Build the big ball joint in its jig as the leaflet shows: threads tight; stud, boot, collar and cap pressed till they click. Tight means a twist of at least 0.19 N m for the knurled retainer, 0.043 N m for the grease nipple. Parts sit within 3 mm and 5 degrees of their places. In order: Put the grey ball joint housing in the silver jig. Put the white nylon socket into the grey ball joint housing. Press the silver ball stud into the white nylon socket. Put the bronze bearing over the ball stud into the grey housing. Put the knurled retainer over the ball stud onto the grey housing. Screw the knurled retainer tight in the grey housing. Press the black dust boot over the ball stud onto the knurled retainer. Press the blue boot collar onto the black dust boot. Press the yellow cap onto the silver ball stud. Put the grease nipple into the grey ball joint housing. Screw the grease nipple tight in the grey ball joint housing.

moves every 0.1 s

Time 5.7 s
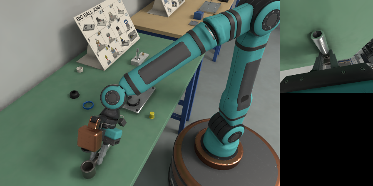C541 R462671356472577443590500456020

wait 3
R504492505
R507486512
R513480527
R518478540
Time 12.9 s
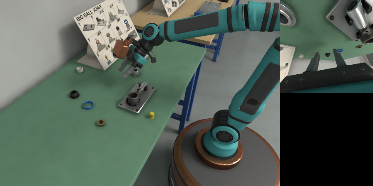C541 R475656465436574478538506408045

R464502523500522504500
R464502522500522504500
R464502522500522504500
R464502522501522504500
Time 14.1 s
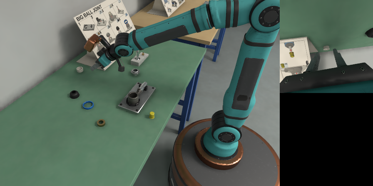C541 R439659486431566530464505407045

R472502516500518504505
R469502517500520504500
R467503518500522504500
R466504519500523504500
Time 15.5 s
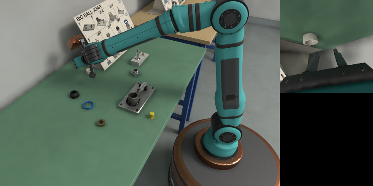C541 R418664497446561557427499431047

R507494498500501500500
R513490496500503499500
R525490493500505499500
R532495492500506499500
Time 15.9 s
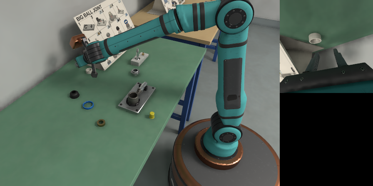C541 R423661495448562559425500434047

R530502493500505500500
R522507495500504500500
R511507497
R505503499
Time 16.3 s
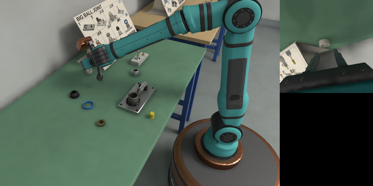C541 R430664494451562562422500438047

hold
hold
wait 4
R502506500499500500503
R502513500499500500496
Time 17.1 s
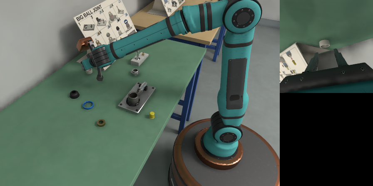C541 R430665494451562561422500438050

R501515500
R501512500
hold
R502502500
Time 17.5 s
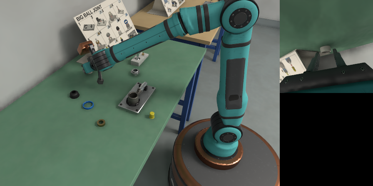C541 R430669493451562561422500438043

hold
R501499501500501500460
R501499501500501500460
R501499500500500500463
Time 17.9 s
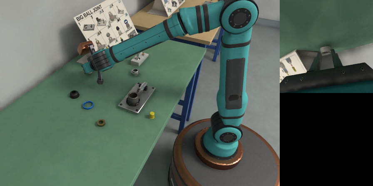C541 R430669494452562562421500438032

hold
hold
hold
R503490498
R507482494500499501500
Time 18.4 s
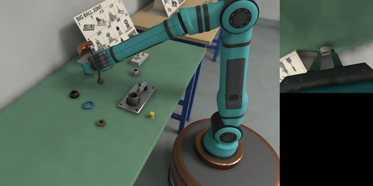C541 R430669493452562561422500438032

R517474484500498501500
R527473474500497500500
R535475465500497500500
R539479461500497500500
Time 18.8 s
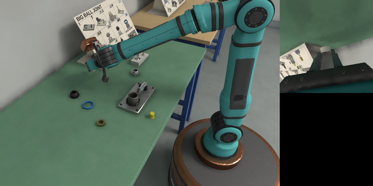C541 R438660485449562560423500436032

R541483459500497500500
R542485458499496500500
R543487457499496500500
R544488457499496499500
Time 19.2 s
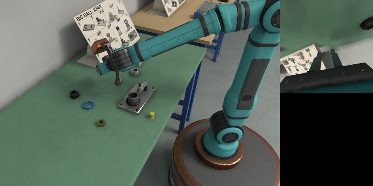C541 R453654470447562558426500432032

R544490457500497499500
R543491457500497499500
R543492456499497500500
R543493456499496500500
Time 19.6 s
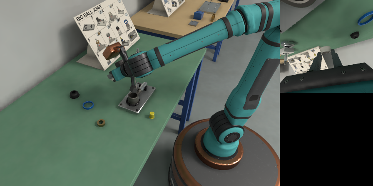C541 R469651454445562556429500429032

R543494456499496500500
R543497457500496499500
R540500460499497499500
R535503465499497499500
